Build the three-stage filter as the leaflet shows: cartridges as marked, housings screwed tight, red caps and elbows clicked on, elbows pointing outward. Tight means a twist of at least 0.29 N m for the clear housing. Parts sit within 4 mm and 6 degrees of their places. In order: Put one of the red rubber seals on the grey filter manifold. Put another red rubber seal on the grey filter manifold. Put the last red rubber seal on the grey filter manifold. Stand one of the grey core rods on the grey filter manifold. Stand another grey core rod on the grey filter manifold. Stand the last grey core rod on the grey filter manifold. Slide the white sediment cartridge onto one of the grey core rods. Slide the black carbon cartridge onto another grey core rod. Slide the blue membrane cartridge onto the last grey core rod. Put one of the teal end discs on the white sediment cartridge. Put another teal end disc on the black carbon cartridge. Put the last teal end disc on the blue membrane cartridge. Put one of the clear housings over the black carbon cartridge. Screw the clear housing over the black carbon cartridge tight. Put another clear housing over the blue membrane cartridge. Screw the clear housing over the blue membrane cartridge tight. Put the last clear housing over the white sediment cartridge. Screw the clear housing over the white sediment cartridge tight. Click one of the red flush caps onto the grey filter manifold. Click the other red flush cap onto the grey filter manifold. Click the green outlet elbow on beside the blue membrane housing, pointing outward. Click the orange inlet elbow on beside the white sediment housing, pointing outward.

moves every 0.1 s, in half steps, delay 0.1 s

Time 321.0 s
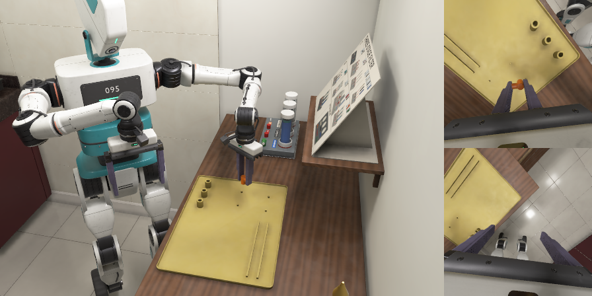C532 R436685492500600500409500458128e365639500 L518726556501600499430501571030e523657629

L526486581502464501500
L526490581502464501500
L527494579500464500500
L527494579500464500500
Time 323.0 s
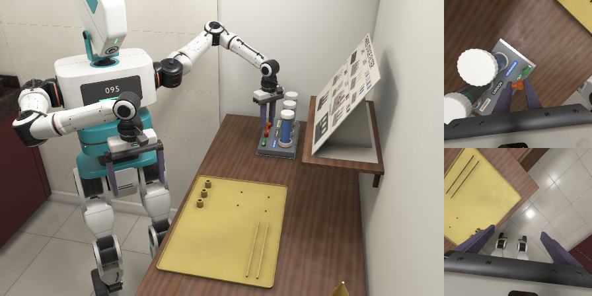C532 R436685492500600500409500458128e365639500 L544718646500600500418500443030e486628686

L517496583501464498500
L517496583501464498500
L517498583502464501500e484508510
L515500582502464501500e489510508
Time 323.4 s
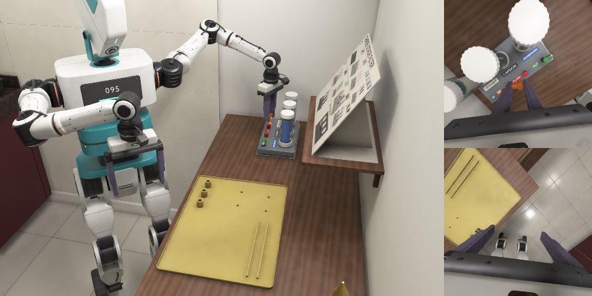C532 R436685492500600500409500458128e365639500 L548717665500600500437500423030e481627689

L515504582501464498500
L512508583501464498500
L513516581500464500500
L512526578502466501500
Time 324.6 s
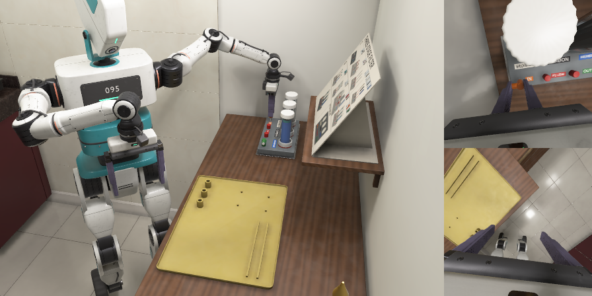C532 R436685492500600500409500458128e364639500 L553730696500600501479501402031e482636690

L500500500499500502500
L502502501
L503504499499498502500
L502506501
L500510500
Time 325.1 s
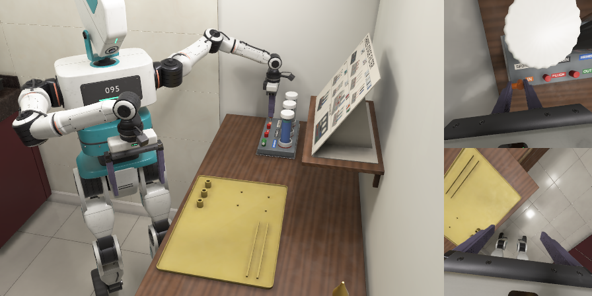C532 R436685492500600500409500458128e365639500 L553731696499600500480500402031e483637690

L501508498
L501506498
L500506500
L500506500
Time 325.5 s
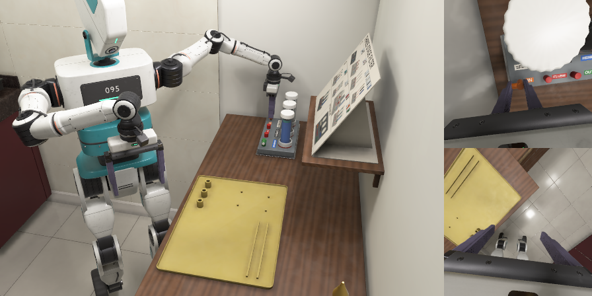C532 R436685492500600500409500458128e365639500 L553732696499600500480500402031e484638690

L500508500
L500510500
L500510500
L500510500
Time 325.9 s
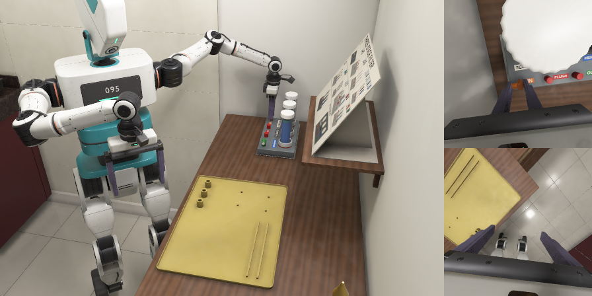C532 R436685492500600500409500458128e365639500 L553734696499600500480500402031e484639690

hold
L502500501
hold
hold
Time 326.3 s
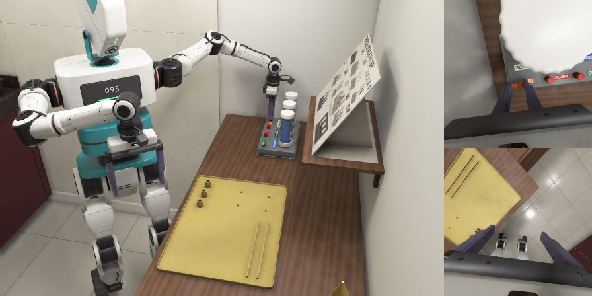C532 R436685492500600500409500458128e364639500 L553735696499600500480500402031e484639690

hold
hold
hold
hold
L502498501
hold
hold
hold
L502498501500502500517
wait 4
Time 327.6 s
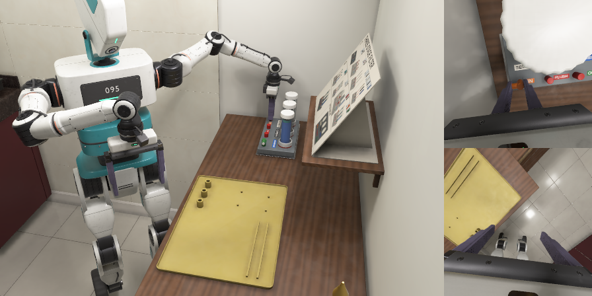C532 R436685492500600500409500458128e365639500 L553735696499600500480499402030e484639690

L500498500
L500500500500500500500
hold
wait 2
L498480499
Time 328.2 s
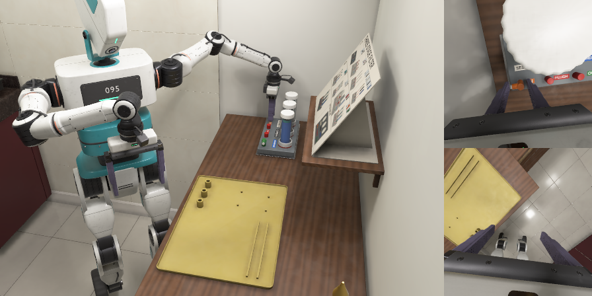C532 R436685492500600500409500458128e365639500 L553735696499600500480500402048e485639690

L498456499
L500430500
L500412500
L500400500
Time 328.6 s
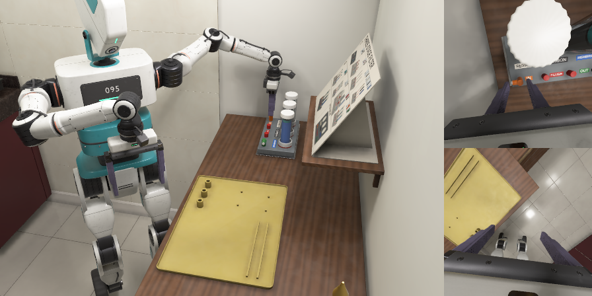C532 R436685492500600500409500458128e365639500 L553725696499600500480500402048e483635690

L500396500
L500398500
L500400500
L500412500
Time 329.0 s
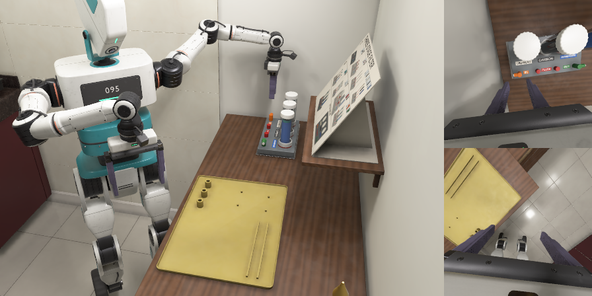C532 R436685492500600500409500458128e365639500 L553703696499600500480500402048e479626689

L500428500
L502450501
L500468500
L500484500
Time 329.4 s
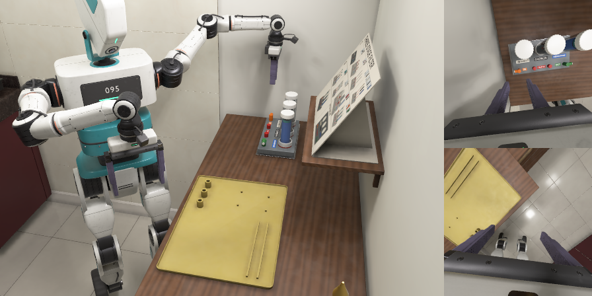C532 R436685492500600500409500458128e365639500 L553686696499600500480500402048e479620687

hold
hold
hold
hold
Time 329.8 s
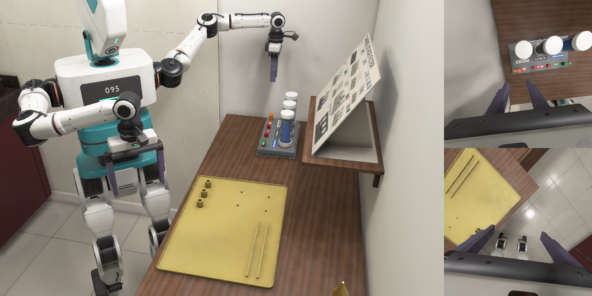C532 R436685492500600500409500458128e365639500 L553684696499600500480500402048e479619687

hold
hold
hold
hold
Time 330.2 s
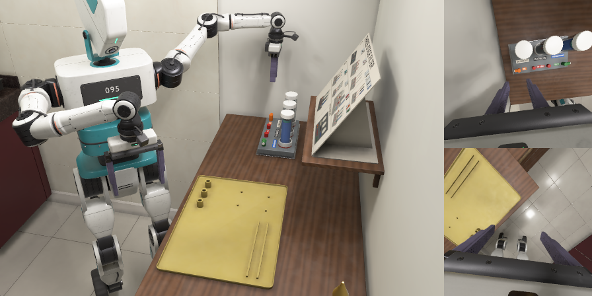C532 R436685492500600500409500458128e365639500 L553684696499600500480500402048e479619687

hold
hold
hold
hold
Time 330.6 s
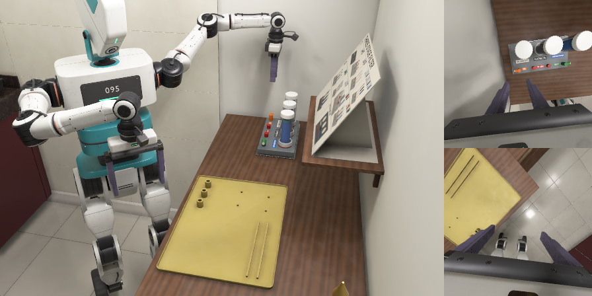C532 R436685492500600500409500458128e365639500 L553684696499600500480500402048e479619687

done
